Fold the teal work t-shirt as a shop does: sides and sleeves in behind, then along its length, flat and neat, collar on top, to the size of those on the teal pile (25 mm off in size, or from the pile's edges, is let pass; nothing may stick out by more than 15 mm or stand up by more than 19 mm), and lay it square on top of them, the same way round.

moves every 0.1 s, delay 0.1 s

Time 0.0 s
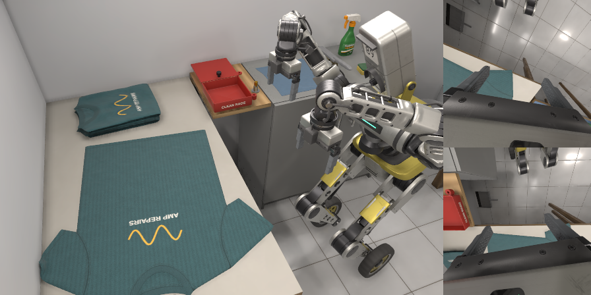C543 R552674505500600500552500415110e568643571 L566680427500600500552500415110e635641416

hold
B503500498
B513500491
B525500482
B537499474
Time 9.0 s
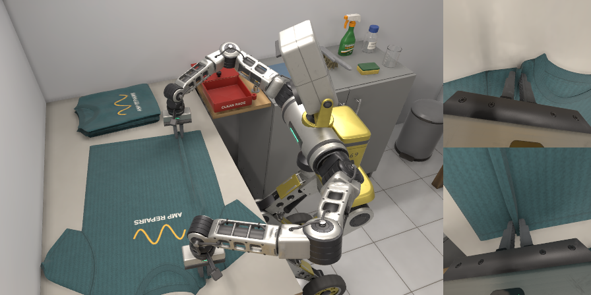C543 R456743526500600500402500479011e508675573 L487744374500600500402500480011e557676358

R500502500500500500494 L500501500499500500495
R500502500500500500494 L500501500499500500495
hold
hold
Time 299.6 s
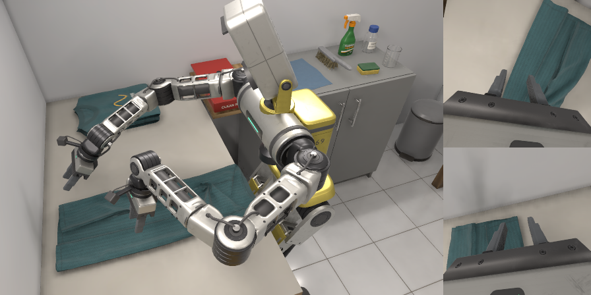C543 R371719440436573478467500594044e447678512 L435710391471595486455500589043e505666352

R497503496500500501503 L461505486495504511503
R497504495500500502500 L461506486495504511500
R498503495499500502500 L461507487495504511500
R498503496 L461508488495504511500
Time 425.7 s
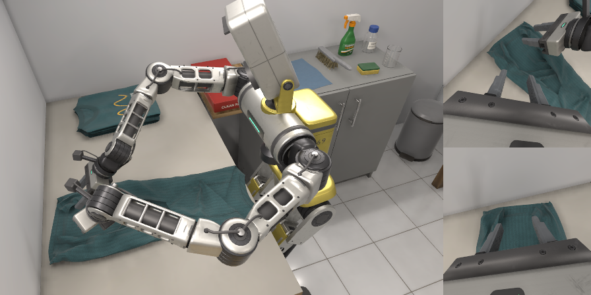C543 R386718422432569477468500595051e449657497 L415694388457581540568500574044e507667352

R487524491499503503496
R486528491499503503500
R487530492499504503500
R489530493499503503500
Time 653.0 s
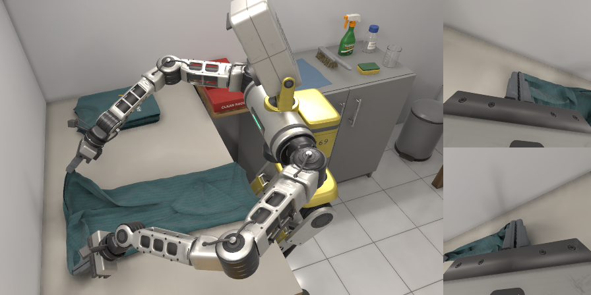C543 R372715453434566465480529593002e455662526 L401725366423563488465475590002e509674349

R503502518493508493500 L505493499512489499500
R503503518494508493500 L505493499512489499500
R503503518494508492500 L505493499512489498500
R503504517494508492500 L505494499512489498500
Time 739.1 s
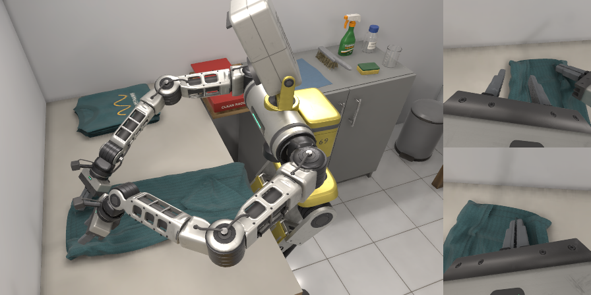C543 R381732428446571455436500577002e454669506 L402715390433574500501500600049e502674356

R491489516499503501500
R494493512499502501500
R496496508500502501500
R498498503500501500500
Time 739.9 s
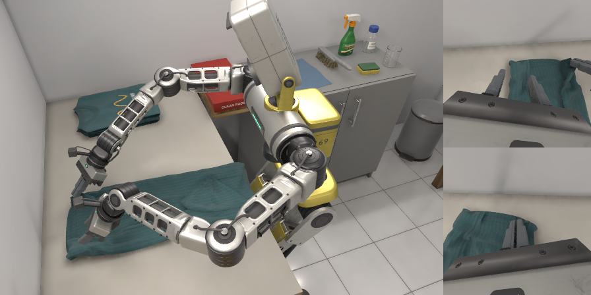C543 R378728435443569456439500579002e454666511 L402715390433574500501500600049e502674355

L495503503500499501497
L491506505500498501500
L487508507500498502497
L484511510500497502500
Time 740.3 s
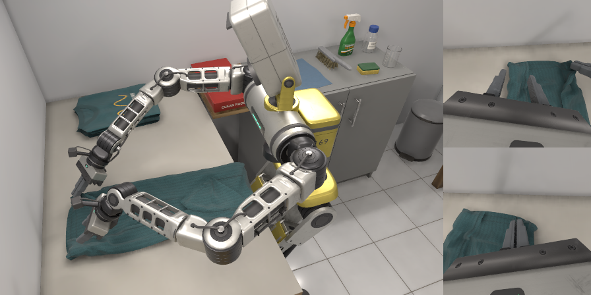C543 R378728435443569456439500579002e454666511 L398718392432573499499500600043e499675359

L481514511500496502497
L480515511500496502500
L480516511500496502500
L482519510500496503500
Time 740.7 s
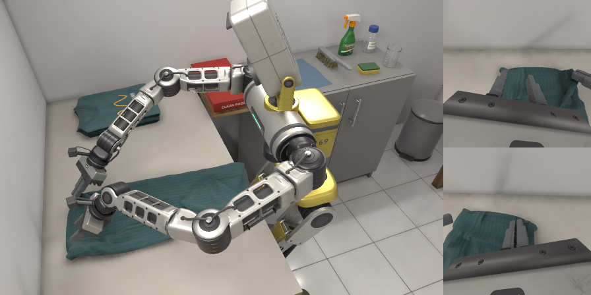C543 R378728435443569456439500579002e454666511 L389724397430572495493500600040e493679369

L484521509500497503497
L488524507
L492525505500499501500
L495523502
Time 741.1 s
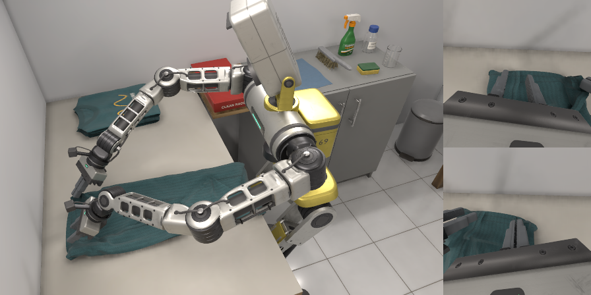C543 R378728435443569456439500579002e454666511 L384735401429570493490500599037e489685378

L498518501
L500513500
L500507500
L500503500
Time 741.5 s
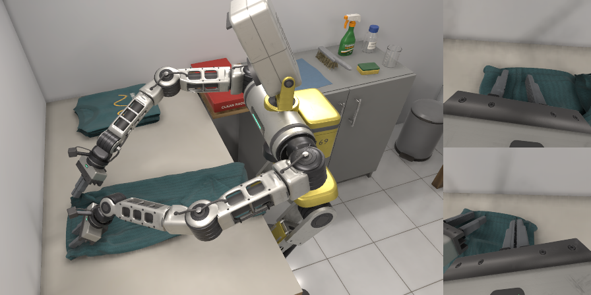C543 R378728435443569456439500579002e454666511 L383741401428569493489500599037e489687381

hold
hold
L500500500500499500490
L500500499
hold
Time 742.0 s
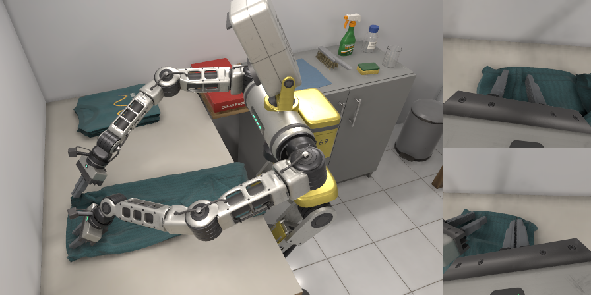C543 R378728435443569456439500579002e454666511 L383741401428569492489500599027e489688381

hold
L500500500500500500490
L500500499
hold
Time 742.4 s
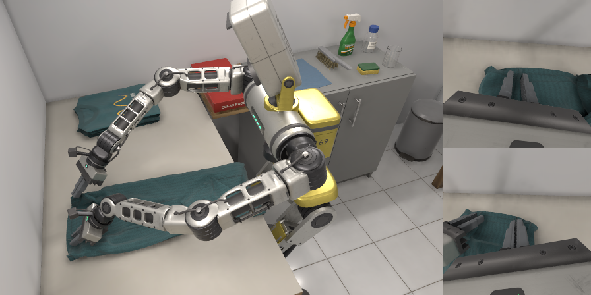C543 R378728435443569456439500579002e454666511 L383741401428569492489500599017e489688381

hold
L500500499500500500491
hold
L500501498500500500503
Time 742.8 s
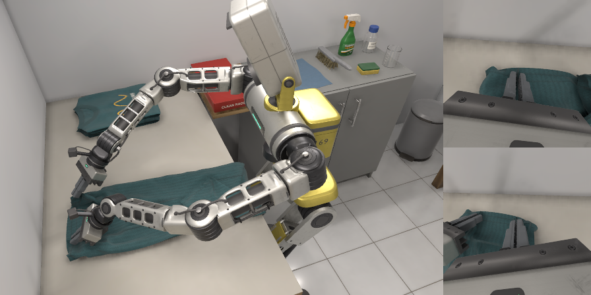C543 R378728435443569456439500579002e454666511 L383741400428569492489500599007e489688381

L500501499500500500495
L500500499500500500495
L500500499
hold
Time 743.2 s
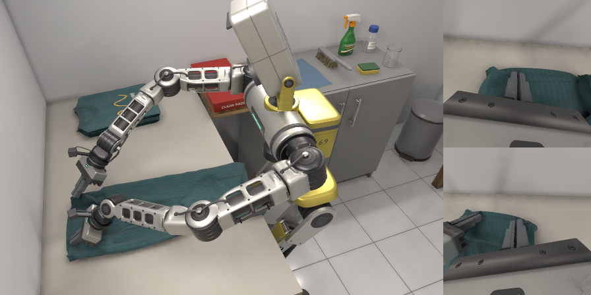C543 R378728435443569456439500579002e454666511 L383741400428569492489500599005e489688380

hold
hold
L501500500500500500490
hold
hold
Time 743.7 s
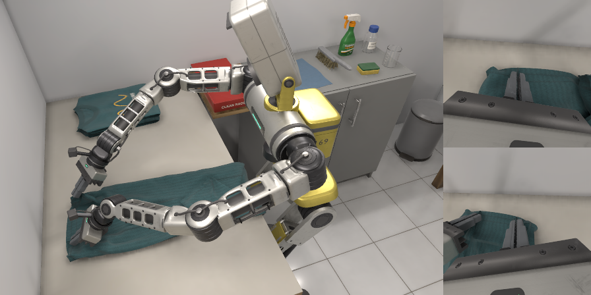C543 R378728435443569456439500579002e454666511 L384741400428569492489500599004e489688380

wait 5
L500497499
L500493498
L501488495
L502484493
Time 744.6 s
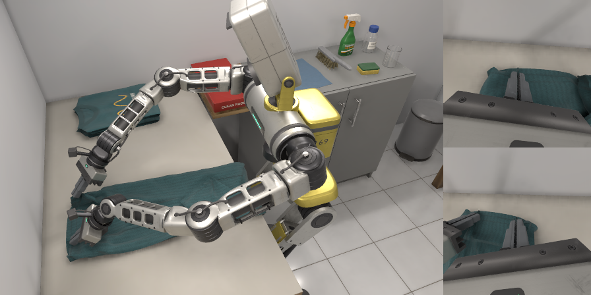C543 R378728435443569456439500579002e454666511 L384739399428569492489500599004e490686378

L504484489500500501500
L505486489e504489485
L504490490e505492488
L502493493e503496493
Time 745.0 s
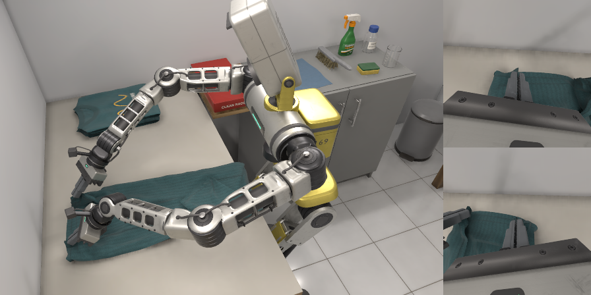C543 R378728435443569456439500579002e454666511 L385732394428568492488500599004e492682372

L501498497
L500499499500500501500
hold
hold
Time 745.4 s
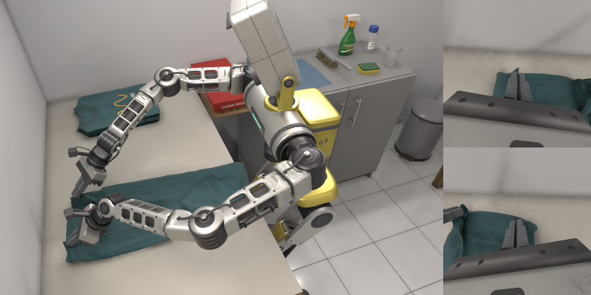C543 R378728435443569456439500579002e454666511 L386731393427568492489500599004e492682371

hold
R498500499500500501500 L500500499
R496501497499500501500 L500500499501501500500
R495504494498499502500 L501499498501501501500
R493506491498499503500 L501498497502501501500
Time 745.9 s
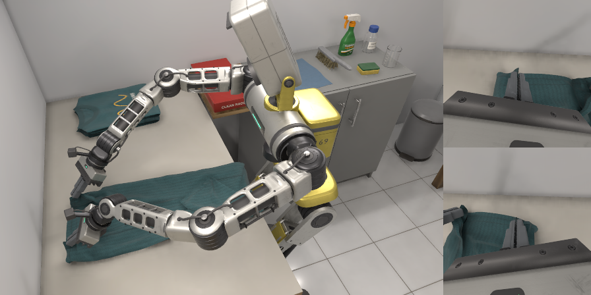C543 R377728434442568455439500579002e454668509 L386731393427568493489499599004e493682370

R494508487498499503500 L501498496503501502500
R496509485498499503500 L501498495504501502500
R498511483498499502500 L501499496504502502500
R500511484499499501500 L501498496503502502500
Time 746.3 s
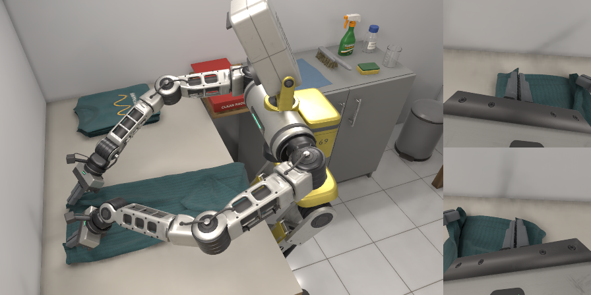C543 R375732428440564452438500578002e455674502 L386730391425566497491494599004e495683367

R502511484499499501500 L501498495503502502500
R503511485 L501498496504501501500
R504510486 L501498496503501501500
R503508488500500501500 L501499497503501501500
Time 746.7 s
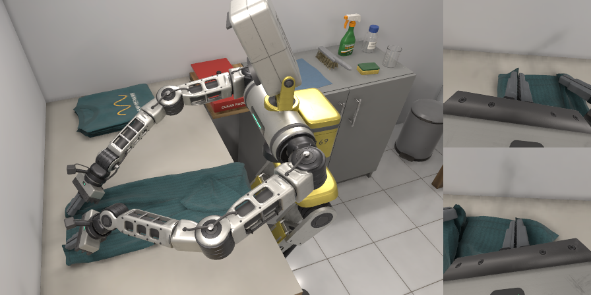C543 R376737421440563451437500577002e457678495 L387729389424564502493489599004e497683365

R502506492 L501500498502501501500
R501504496 L500500499
R501501498
hold
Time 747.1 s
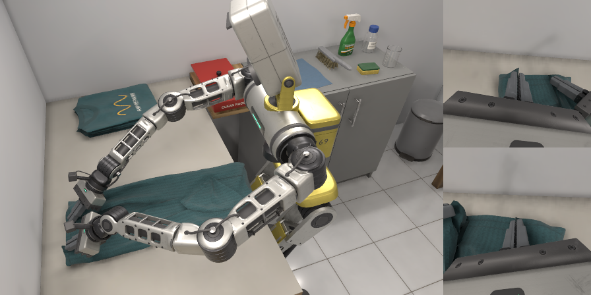C543 R376739418439563451437500578002e458680493 L387729388423564504494487599004e497684364

hold
hold
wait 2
R499499500
hold
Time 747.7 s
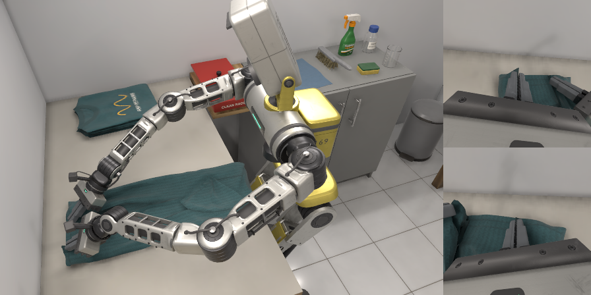C543 R376739418439563451437500578002e458680493 L387729388423564504494487599004e497684364

R500500500
hold
hold
R500501500500500500508
R500502499500500500518
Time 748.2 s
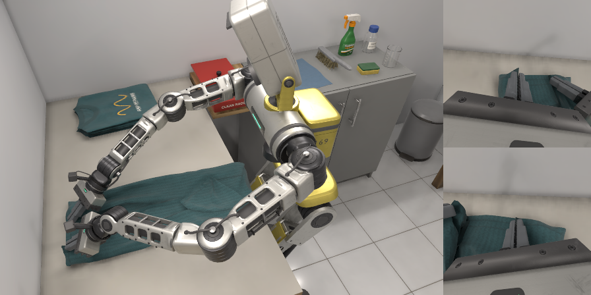C543 R376739418439563451437500578010e458680493 L387729388423564504494487599004e497684364

R500500499
R501497499
R501494500
R501490502500500499500
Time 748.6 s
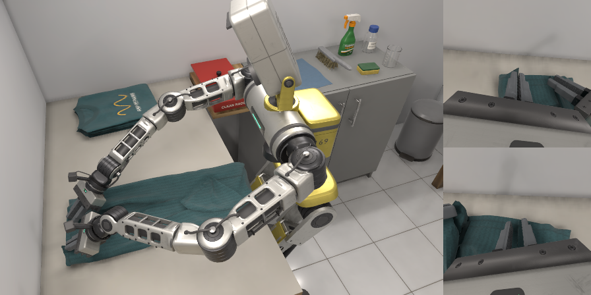C543 R377738417439563451437500577020e458679493 L387729388423564504494487599004e497684364

R502481507501500498500
R505474511501500496506
R507471517502501495500 L500501501
R509472522502501494505 L499502503499500500500
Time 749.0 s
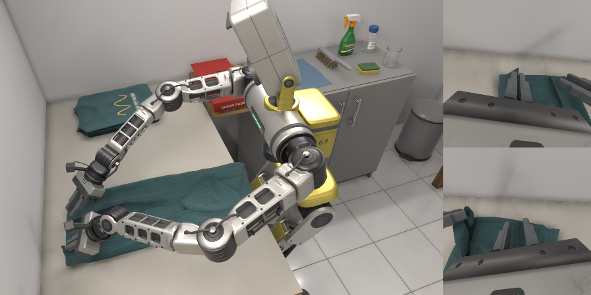C543 R379728422442567453437501578026e455670501 L387729388423564504494487599004e497684364

R512474525502501494500 L497504506498499500500
R514477527502501493504 L496506508497498500500
R517481529502500492500 L495508511497498500500
R520484529502500492504e503479532 L494509512497498499500
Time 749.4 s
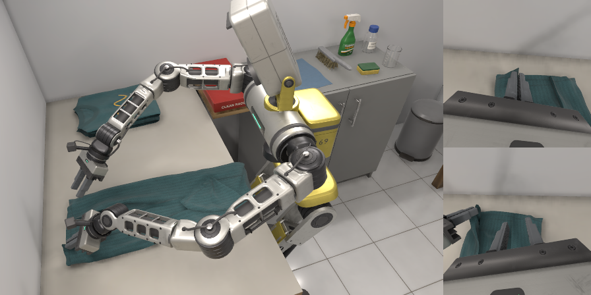C543 R385717434449573455439505579035e454660516 L385732392423564500492491599004e495685368

R521487526502500492500 L494509513496498499500
R521491522502500493500 L495509512496498499500
R517496516502500494500 L495509513497498499500
R511498510502500496500 L496509513498499499500
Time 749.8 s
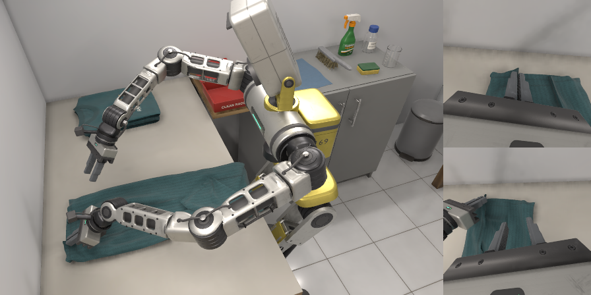C543 R394713444456579457440509579039e456653526 L383736397424565494489497599004e491686376

R506499504501499498500 L496509511498499499500
L497507509498499499500
L498505507
L499503504499499500500
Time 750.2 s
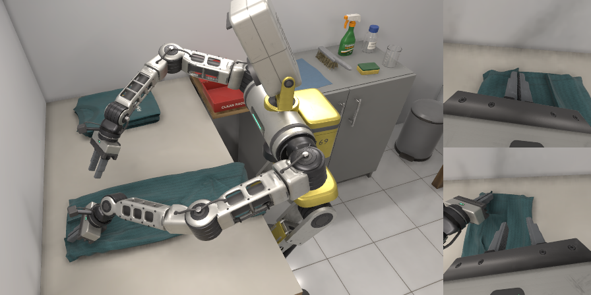C543 R395713445458580458439510579039e456653528 L382739401425566491488500599004e489688382

L499501502
hold
L500500500
hold
R500500500500500500503 L500500500500500500510
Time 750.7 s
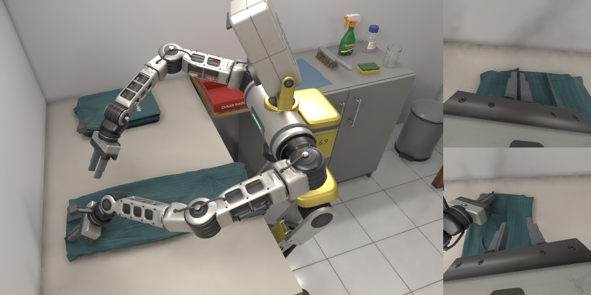C543 R395713445458580458439510579039e456653527 L381739402425566490487500599004e488688383

L500501500500500500506
R501499500500501500505 L500502501500500500507
R502498500 L499500502
R503497500501501499507 L499497502500500500503
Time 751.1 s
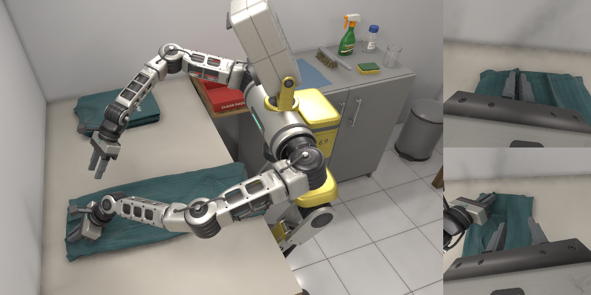C543 R395712445458580458440510579045e456653527 L381740402425566490487500599021e488688383

R504496500 L500493501
R505494499501501499508 L502489500501501499505
R505493500501502499500 L505481498501501498500
R506492499500502499509 L508473497501501497510
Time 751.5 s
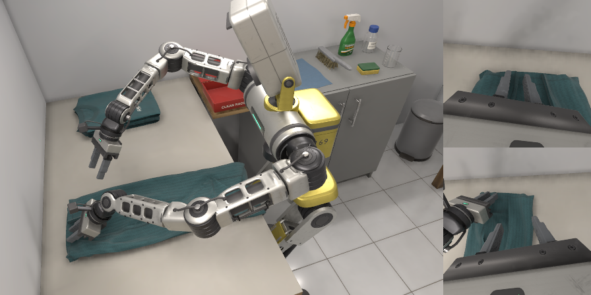C543 R397710445458582460441510580060e457650527 L382736403426566491488500599026e489685380

R506493500501502499500 L513468496502501495500
R506493500501502499508 L518466495503502494513
R506493499501502499500 L523466495503502494500
R506493500501502498509 L526468495503502494515
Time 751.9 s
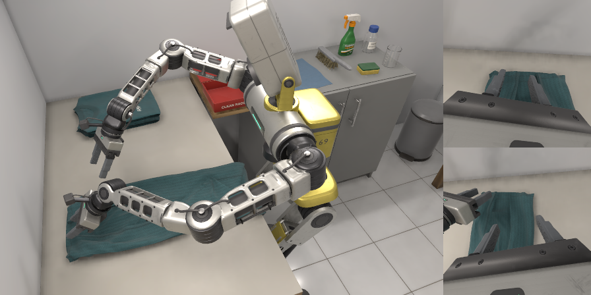C543 R400707445458583462444510582077e458648527 L388722401431572495490497599049e492678370

R506493500 L529471496503502493500e512480477
R506493499500501499507 L532473497504501492517
R506493499501502499500 L535476498504501492500
R505494500501502499504 L536480500503501493513
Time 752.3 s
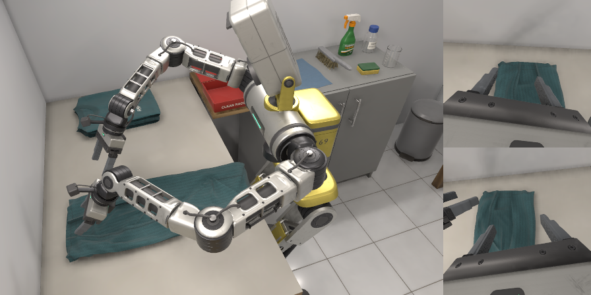C543 R402704444459584464446510584093e458645527 L402709399438579500491493599081e498670360

R504495500501501499500 L534484502503500493500
R503496500500501499500 L530488503503500494505
R502497499 L522494503502500495500
L513497502
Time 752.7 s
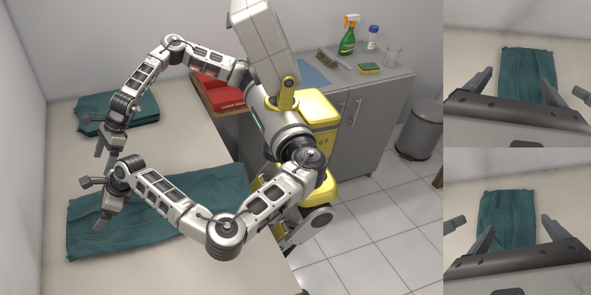C543 R404702444460585465448510585097e459644527 L416702400446584503491490599099e503667354

R501500500 L506498501
hold
hold
hold
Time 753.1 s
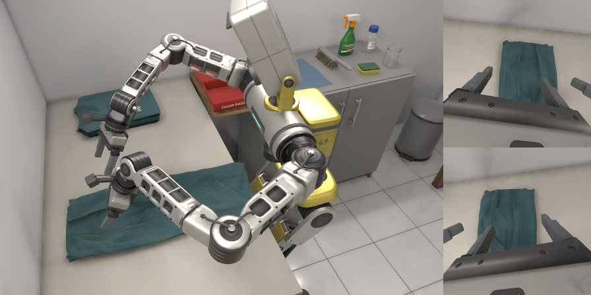C543 R405702444460585465448510585097e459644527 L418702400447585504491490599099e504667354

hold
R499503498501501500496 L500502500500500500497
R499507495501502500480 L500504499500500500489
R500515491502504501500 L500507497501499500500
R500521488503505502479 L500509496501499501489
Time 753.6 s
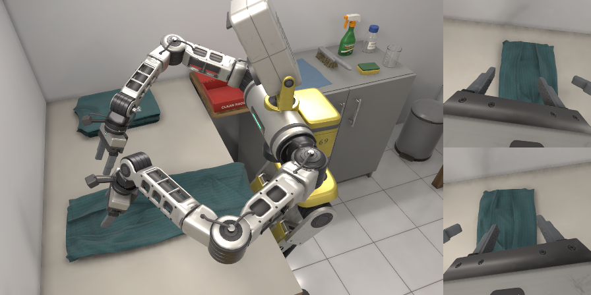C543 R404704443459585467450509586077e458645524 L418703400447585504491490599088e504668353

R499527485503506502500 L501512495502499501500
R499532484503507502485 L501513494502499501489
R499535486503506502500e497510471 L501513494501499502500
R499535489502505502491 L501514494502499502488
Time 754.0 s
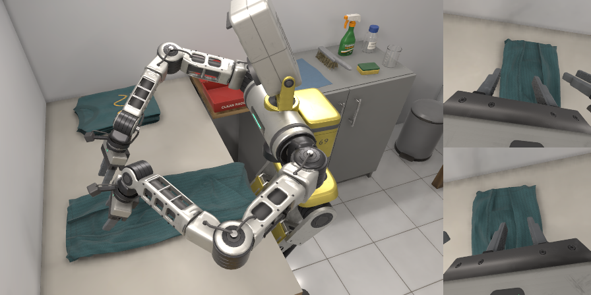C543 R404717436454585476458503591041e456649512 L419708397445584505489487599066e506671351

R499536492502504502500 L501514494502499501500
R500537494501503501500 L501514495501499501492
R500533497 L500512495501499501500
R500527499 L501510495501499501500
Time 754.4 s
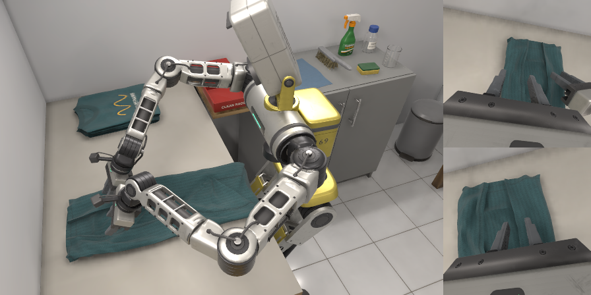C543 R404733433451585480463500593032e455657504 L419714395443582506488485598046e509674349

R500519499 L501507497501500501500
R500512500501500501487 L500504499
L500502499
R501501499500500500491 L500501500500500500497
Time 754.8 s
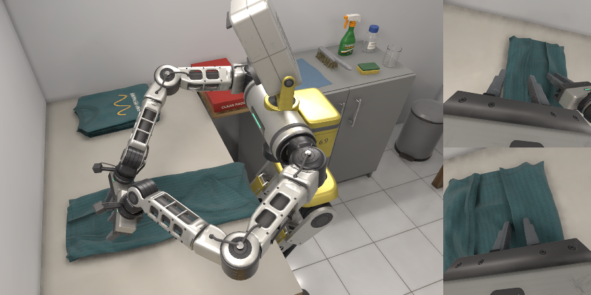C543 R404740433450584481463499593019e455661503 L419717394443582507488483598046e510676349

L500500500
R500500499500500500495
R500500499500500500495
R501500499
